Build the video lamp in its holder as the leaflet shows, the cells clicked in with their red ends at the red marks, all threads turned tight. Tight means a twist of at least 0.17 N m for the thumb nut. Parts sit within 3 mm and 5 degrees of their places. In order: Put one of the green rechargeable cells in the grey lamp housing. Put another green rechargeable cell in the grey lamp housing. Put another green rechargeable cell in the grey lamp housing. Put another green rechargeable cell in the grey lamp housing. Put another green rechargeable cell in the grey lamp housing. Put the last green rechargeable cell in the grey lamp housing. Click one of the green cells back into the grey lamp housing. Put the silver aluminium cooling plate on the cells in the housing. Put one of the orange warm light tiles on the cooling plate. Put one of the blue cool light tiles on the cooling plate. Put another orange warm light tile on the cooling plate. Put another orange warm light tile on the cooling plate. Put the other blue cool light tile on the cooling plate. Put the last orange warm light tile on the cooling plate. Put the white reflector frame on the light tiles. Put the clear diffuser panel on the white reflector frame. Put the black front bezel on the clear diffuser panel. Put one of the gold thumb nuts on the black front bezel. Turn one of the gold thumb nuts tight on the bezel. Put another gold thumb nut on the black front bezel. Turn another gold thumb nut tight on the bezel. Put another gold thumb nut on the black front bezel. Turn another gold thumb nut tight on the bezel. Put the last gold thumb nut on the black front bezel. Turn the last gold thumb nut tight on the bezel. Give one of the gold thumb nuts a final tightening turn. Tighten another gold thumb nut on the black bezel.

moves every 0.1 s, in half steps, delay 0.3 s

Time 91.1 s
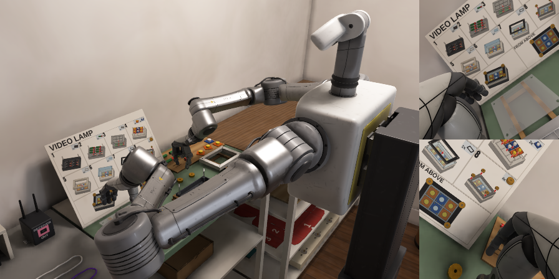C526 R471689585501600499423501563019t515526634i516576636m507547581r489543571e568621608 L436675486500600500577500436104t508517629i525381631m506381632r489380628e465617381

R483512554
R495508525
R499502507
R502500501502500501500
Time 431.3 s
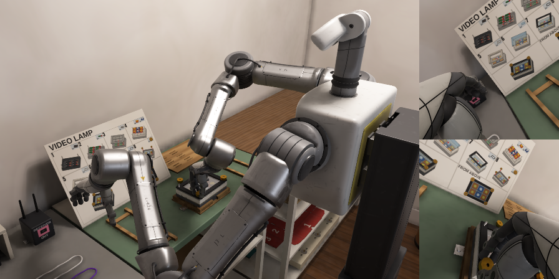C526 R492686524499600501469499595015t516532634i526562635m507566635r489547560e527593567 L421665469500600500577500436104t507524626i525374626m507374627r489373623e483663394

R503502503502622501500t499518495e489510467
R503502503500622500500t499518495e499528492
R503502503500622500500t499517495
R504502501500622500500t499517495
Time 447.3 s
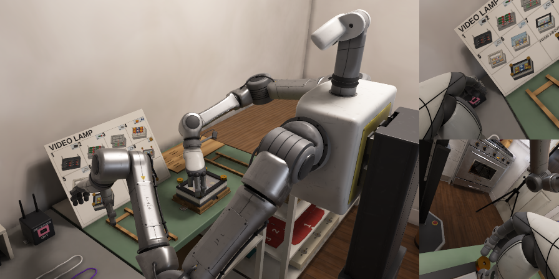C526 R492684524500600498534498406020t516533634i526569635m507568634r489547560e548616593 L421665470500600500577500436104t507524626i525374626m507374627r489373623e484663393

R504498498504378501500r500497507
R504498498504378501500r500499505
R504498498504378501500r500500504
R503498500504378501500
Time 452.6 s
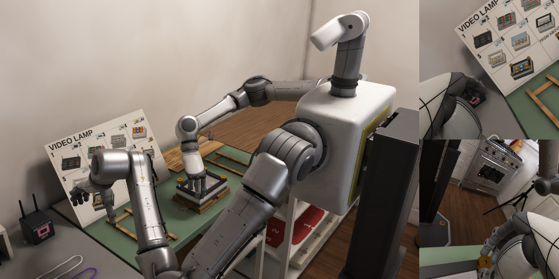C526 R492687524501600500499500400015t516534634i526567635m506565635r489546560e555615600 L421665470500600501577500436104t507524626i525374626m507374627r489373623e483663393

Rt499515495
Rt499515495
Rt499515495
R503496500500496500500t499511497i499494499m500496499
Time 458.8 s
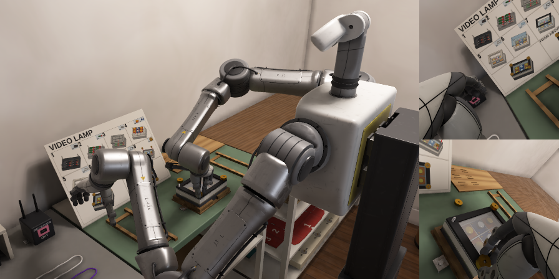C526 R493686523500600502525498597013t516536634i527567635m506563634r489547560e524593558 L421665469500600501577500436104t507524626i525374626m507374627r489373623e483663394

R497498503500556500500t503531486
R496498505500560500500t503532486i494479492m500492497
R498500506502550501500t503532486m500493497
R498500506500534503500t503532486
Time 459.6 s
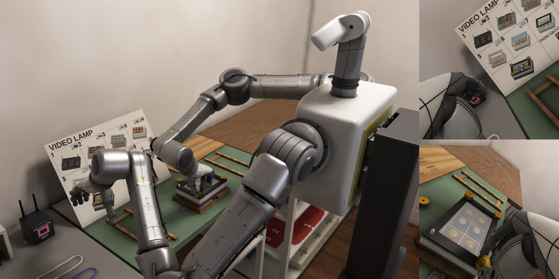C526 R493686523502600501570498572012t516536634i526568636m507561633r489547560e524601559 L421665469500600501577500436104t507524626i525374626m507374627r489373623e483663394

Rt502531486
Rt502532486
R499498507502510501500t502532486m500495498
R498500509502524501500t502532486
R498500509500540500500t502531486
R497500510500558500500t502531486e502508501
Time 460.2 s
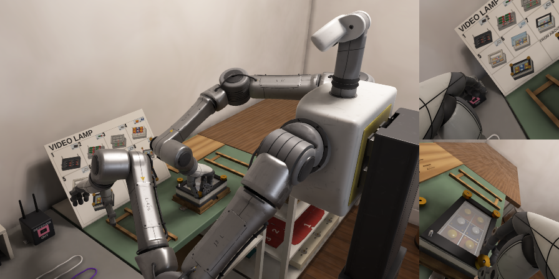C526 R493686523501600501571498570012t516536634i527568636m507561633r489547560e524601559 L421665469500600501577500436104t507524626i525374626m507374627r489373623e483663394

R497500510502562501500t502531486e503504505
R498498512502552501500t502531486
R499500510499534502500t502532486
R502500507499516502500t502533486m500492497
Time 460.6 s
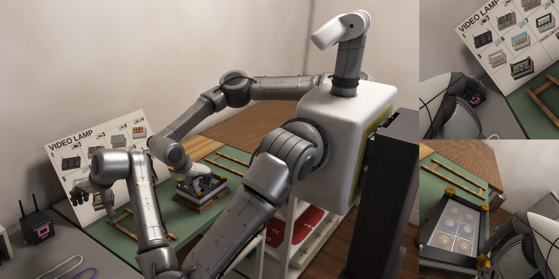C526 R492686523502600501591497541013t516535634i527567636m507562634r489547560e525603560 L421665469500600501577500436104t507524626i525374626m507374627r489373623e484663394

Rt502531486m500489495
Rt502532486
R502500504502500501500t502532486
R502498504502508501500t502532486m500489496
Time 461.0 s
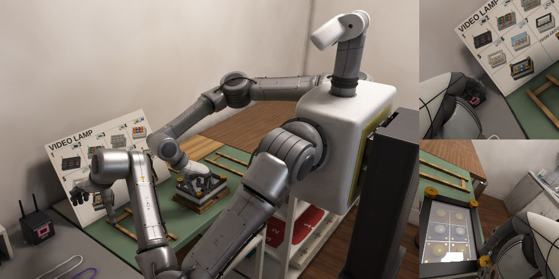C526 R492686524502600500596498526013t516536633i527566635m507565635r489547560e526605562 L421665470500600500577500436104t507524626i525374626m507374627r489373623e483663394

R502498504502522501500t502532486
R503500505500540500500t502532486
R503500505499558502500t502532486
R503500503499560502500t502532486m499488495
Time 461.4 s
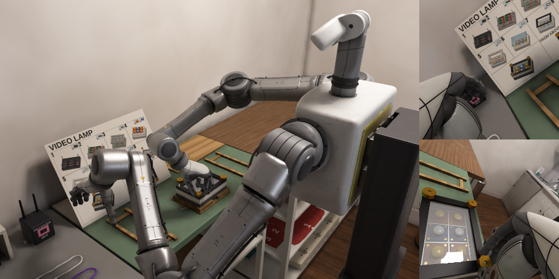C526 R492686524502600501598498520013t516536633i527566635m507565635r489547560e526606563 L421665469500600501577500436104t507524626i525374626m507374627r489373623e483663394

R503500503500550500500t502532486
R502500504500534500500t502533486
R503500505t502533486
Rt502533486m500491496
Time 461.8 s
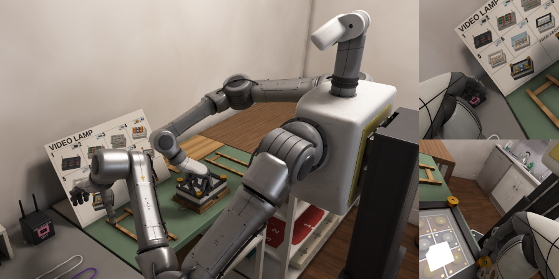C526 R492686523503600500598497482014t516535634i526566635m507565635r489547560e530610569 L421665469500600501577500436104t507524626i525374626m507374627r489373623e483663394

R503500505502502501500t502533486
Rt502533486
Rt502532486
R505500507500510500500t502532486
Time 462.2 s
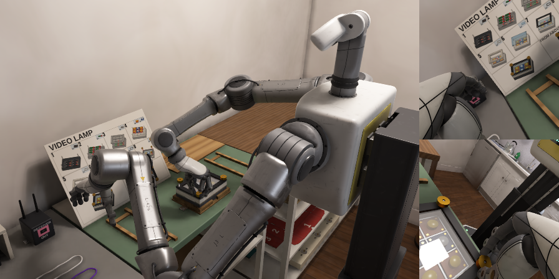C526 R492686523502600499597497475014t516535634i527567635m507564635r489547560e530610571 L421665469500600501577500436104t507524626i525374626m507374627r489373623e483663394

R505500507500522500500t502532486
R506500508500540503500t502532486
R508500506500558503500t502532486
R505500504500560500500t502532486m500488495
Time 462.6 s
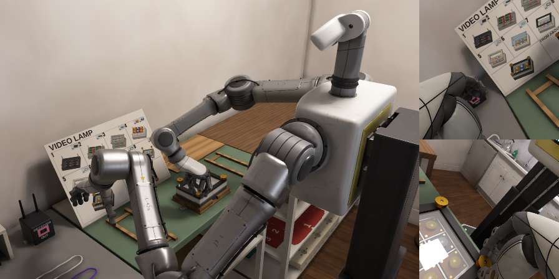C526 R492686524503600500595497468014t516535634i527567635m507565635r489547560e531611572 L421665469500600501577500436104t507524626i525374626m507374627r489373623e483663394

R503500503498550499500t502532486m500487494
R503498500499534502500t501532486m500486494
Rt501532486
Rt501532486i496483493m499484493
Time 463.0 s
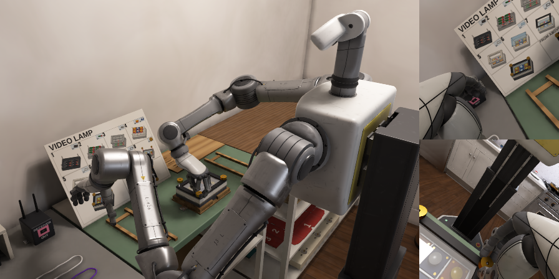C526 R492686525502600499576498435014t516535634i526564635m507567636r489547560e537613581 L422665470500600500577500436104t507524626i525374626m507374627r489373623e483663394

Rt501532486i496484493
Rt501532486
R503500500500508500500t501532486
R501500498500522500500t501532486
R501498498500540500500t501532486
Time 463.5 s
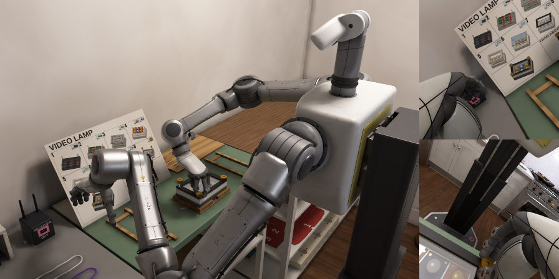C526 R492686525502600498571498430014t516535634i526563634m508568636r489547560e539614583 L421665470500600500577500436104t507524626i525374626m507374627r489373623e483663393

R501498498502558501500t501531486m499483492
R500498497502562501500t501530487m499482492
R497498497499550502500t501529487i497488495m498481492
R495498496499532502500t501529487
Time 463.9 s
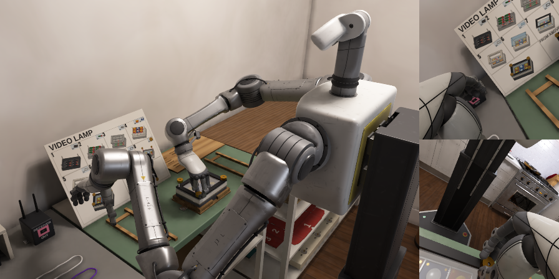C526 R493686525502600499550498413011t516537633i526561634m508569636r489547560e544615589 L422665470500600500577500436104t507524626i525374626m507374627r489373623e483663394

R494498498499516502500t501529487
Rt501530487m498478491
Rt503530487m498479491
Rt503528487i499496498m498477490
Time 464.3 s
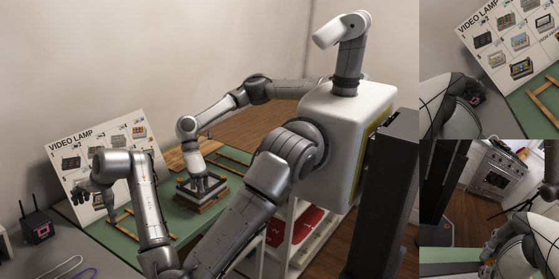C526 R494686525502600498527498404008t517539632i524557632m508570636r489547560e549615595 L422665470500600500577500436104t507524626i525374626m507374627r489373623e484663393

Rt503528487
Rt502523490i500496499m499480492
R494500498t501510496i500499499m500491497
R498500499t500499500i500501500m500499500
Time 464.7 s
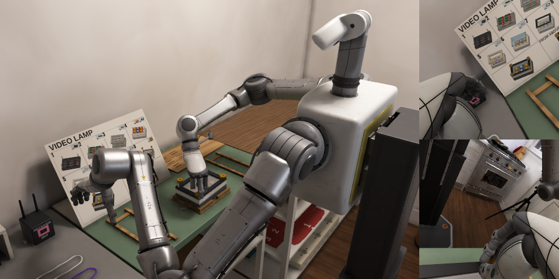C526 R493686525502600498527497404005t517541632i524553631m507571637r489547560e549615595 L422665470500600500577500436104t507524626i525374626m507374627r489373623e483663394

Rm500501500
Ri500501501
Rt500500499i500502501m500501500
Rt500499500i500504501m500502500
Rt499493500i501511502m500505499r500499502
Rt498491501i501518504m500503499r500499505
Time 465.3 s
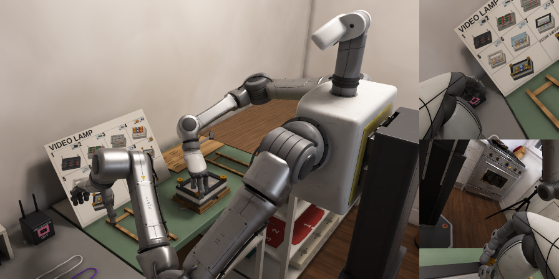C526 R494686525501600498526498404009t517538633i524554631m507573637r489547560e550615595 L422665470500600500577500436104t507524626i525374626m507374627r489373623e483663394

R497498495t498491501i501523505m500500499r500499505
R498498493t499496501i501525505m500497499r500499506
R499498492t499496501i501531505m500501499r500499505
R502498491t499496501i501536505m500502499r500498505
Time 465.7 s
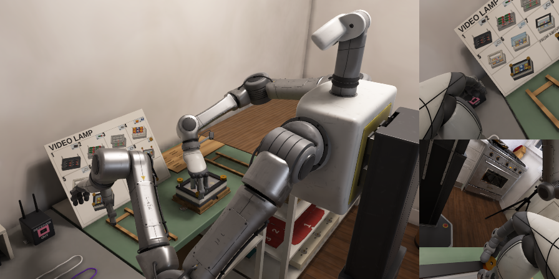C526 R494686526501600498526498404021t515530633i524558630m507577636r489546564e550615596 L422665470500600500577500436104t507524626i525374626m507374627r489373623e483663393

R504500493t499496500i502539504m499502499
R507500501i501513501m500501500r500499502
R509498508i501489500m500499500
R509498508i500483500
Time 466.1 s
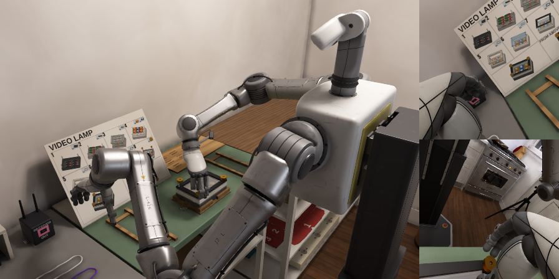C526 R493686525501600498526498404044t514525634i525593636m507579635r489544570e550615596 L421665469500600500577500436104t507524626i525374626m507374627r489373623e484663393

R506498505i500487500
R504494501
R503480500i500498500
R503468500
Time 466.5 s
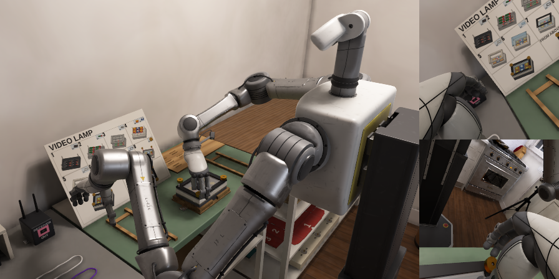C526 R494686526501600498526498404039t514524634i526580636m507578635r489543571e551615597 L421665470500600500577500436104t507524626i525374626m507374627r489373623e483663393

R503466500
R503474500
R503484500
hold
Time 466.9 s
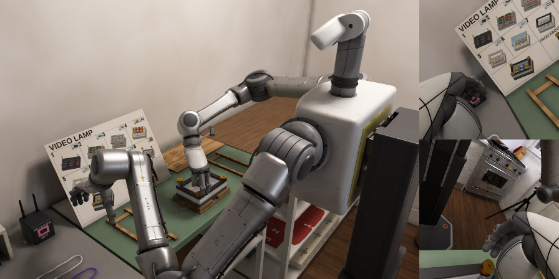C526 R494681526501600498526498404038t514524634i526578636m507578635r489544571e551612598 L421665469500600501577500436104t507524626i525374626m507374627r489373623e484663393

hold
R503498500
hold
R502498501500490500500
R500498506500474500500
R493498518500444500500
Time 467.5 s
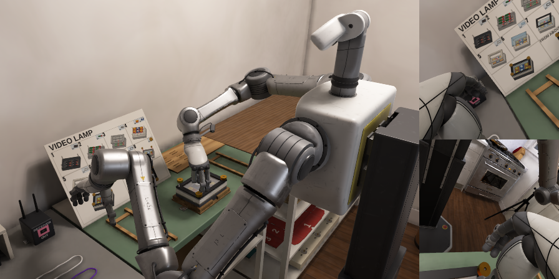C526 R494679526501600498526498404038t514524634i526578636m507578635r489544571e551611598 L421665469500600500577500436104t507524626i525374626m507374627r489373623e483663393

R486500530502416501500
R474500543502400501500
R468498557503394500500
R466496565503390500500
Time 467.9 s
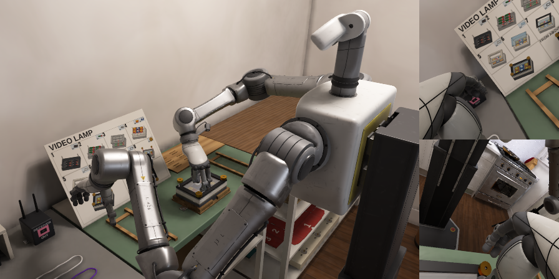C526 R493679529501600498553498415038t514524634i526578636m507578635r489544571e544610590 L422665470500600500577500436104t507524626i525374626m507374627r489373623e484663393

R465498570503390500500
R464502571503390500500
R462508573504390501500
R462524570504390501500
